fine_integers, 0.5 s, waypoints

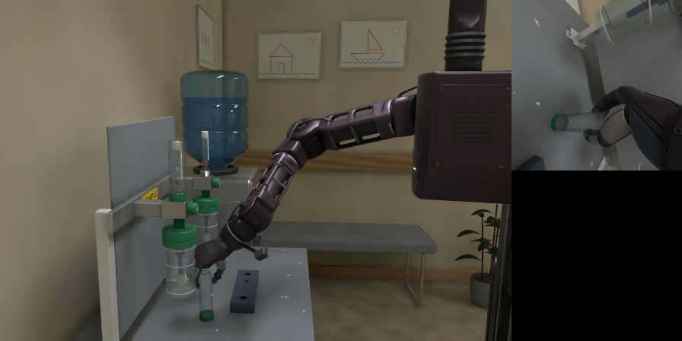R 564 -33 95, 27 -32 -91, 77 64 1, 27, tips 13 20 104, 18 60 105, 3 59 105, -10 53 102, -24 55 92. Base. Camera 201 869 519, 26 -95 -16, -97 -26 0
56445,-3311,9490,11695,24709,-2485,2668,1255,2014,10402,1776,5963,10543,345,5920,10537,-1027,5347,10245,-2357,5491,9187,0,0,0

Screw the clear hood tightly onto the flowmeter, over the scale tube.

56463,-3059,14623,11596,24845,-2537,1224,1355,3458,10070,1761,4923,10348,345,5320,10337,-1029,5336,10247,-2347,5471,9184,12,-13,-10
